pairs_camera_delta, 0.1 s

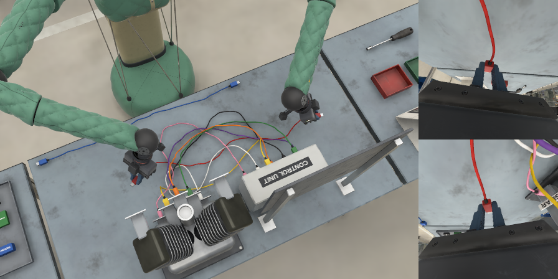R -266 144 1463, -27 65 71, 81 55 -20, 17. L 416 -96 1574, 57 23 79, -10 -93 35, 17. Base. Camera 2401, 1 -35 -94

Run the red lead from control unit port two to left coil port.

R: position x=+25 y=-40 z=-32 rotation rx=+0.1 ry=-2.8 rz=-7.5 grip=-17 | L: position x=-34 y=-2 z=-29 rotation rx=+0.0 ry=+3.4 rz=+9.4 grip=-17 | base forward=+0 left=+0 turn_left=+0.0
